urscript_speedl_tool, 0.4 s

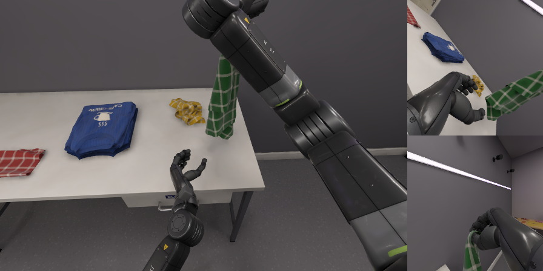R 87 98 561, 4 53 85, 75 -57 32, 0, tips 15 44 122, 21 55 125, 4 55 124, -13 51 122, -28 53 109. L -27 485 386, 53 9 84, 85 0 -53, 48, tips 15 -15 124, 21 -78 125, 4 -78 125, -13 -79 122, -27 -81 109. Base. Head -3 45. Camera 1484, 0 70 71, 100 0 0

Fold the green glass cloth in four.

speedl(in_tool([0.000, 0.000, 0.000, 0.00, 0.00, 0.00]), a=5) # right
rq_move(255) # right
set_thumb([0.000, 0.000, 0.000]) # right
set_index([0.000, 0.000, 0.000]) # right
set_middle([0.000, 0.000, 0.000]) # right
set_ring([0.000, 0.000, 0.000]) # right
set_little([0.000, 0.000, 0.000]) # right
speedl(in_tool([0.000, 0.000, 0.000, 0.00, 0.00, 0.00]), a=5) # left
rq_move(128) # left
set_thumb([0.000, 0.000, 0.000]) # left
set_index([0.000, 0.000, 0.000]) # left
set_middle([0.000, 0.000, 0.000]) # left
set_ring([0.000, 0.000, 0.000]) # left
set_little([0.000, 0.000, 0.000]) # left
set_base([0.000, 0.000, 0.000])
set_head([0.00, 0.00])
